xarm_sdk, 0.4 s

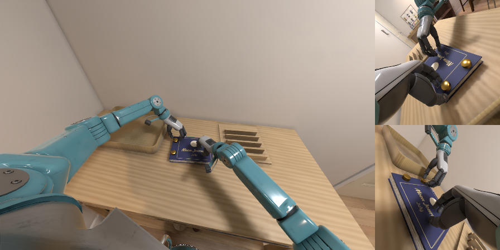R 517 156 45, 18 24 -95, 56 77 30, 20, tips 16 30 124, 21 65 126, 4 65 125. L 534 315 44, 0 0 -100, -25 97 0, 32, tips 16 -23 125, 24 -70 125, 6 -70 125. Base. Head 28 42. Camera 145 38 560, 66 35 -67, 47 -88 0
right.set_servo_cartesian([516.8, 155.9, 45.1, 162.4, 0.0, 143.8])
right.set_gripper_position(177)
right.move_thumb(15.6, 29.8, 123.9)
right.move_index(20.9, 64.7, 125.7)
right.move_middle(3.9, 64.9, 125.1)
left.set_servo_cartesian([534.1, 315.2, 44.0, 180.0, -0.1, -165.4])
left.set_gripper_position(284)
left.move_thumb(15.7, -22.7, 124.5)
left.move_index(23.9, -69.6, 125.0)
left.move_middle(6.3, -69.8, 125.3)
base.move(0.0, 0.0, 0.0)
head.move(27.9, 41.9)

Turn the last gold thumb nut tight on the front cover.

right.set_servo_cartesian([514.9, 154.7, 25.6, 163.0, -0.1, 143.6])
right.set_gripper_position(331)
right.move_thumb(18.4, 12.3, 126.0)
right.move_middle(3.9, 65.1, 125.5)
left.set_servo_cartesian([510.4, 302.9, 42.3, 179.8, -0.1, -163.4])
left.set_gripper_position(272)
left.move_thumb(14.8, -24.6, 124.0)
left.move_index(23.9, -69.2, 125.6)
left.move_middle(6.8, -69.3, 125.0)
base.move(0.0, -0.1, 0.0)
head.move(27.8, 42.0)
